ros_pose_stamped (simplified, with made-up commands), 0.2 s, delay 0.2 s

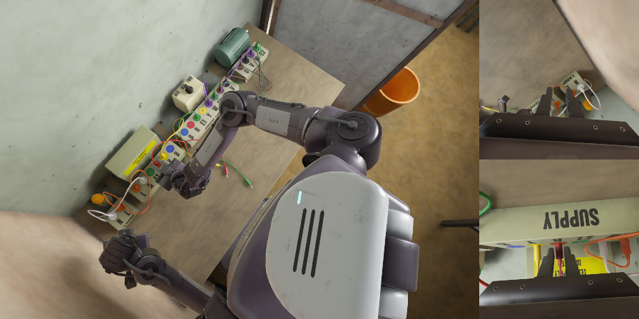R 538 19 892, 86 0 -51, 0 100 -1, 17. L 387 250 1050, 21 0 -98, 68 71 15, 24. Base. Camera 173 60 1939, 11 -23 -97, -80 -59 5
right_pose: {position: {x: 0.5376, y: 0.0187, z: 0.8917}, orientation: {x: -0.003, y: 0.869, z: -0.002, w: 0.495}}
right_gripper: {position: 0.0169}
left_pose: {position: {x: 0.3868, y: 0.2497, z: 1.0502}, orientation: {x: 0.376, y: 0.921, z: 0.041, w: 0.096}}
left_gripper: {position: 0.0237}
base: {forward: 0.0000, left: 0.0000, turn_left: 0.000}

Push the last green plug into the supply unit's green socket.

right_pose: {position: {x: 0.5358, y: 0.0186, z: 0.8943}, orientation: {x: -0.002, y: 0.868, z: -0.002, w: 0.496}}
right_gripper: {position: 0.0236}
left_pose: {position: {x: 0.3864, y: 0.2496, z: 1.0501}, orientation: {x: 0.376, y: 0.921, z: 0.041, w: 0.095}}
base: {forward: 0.0000, left: -0.0002, turn_left: 0.000}
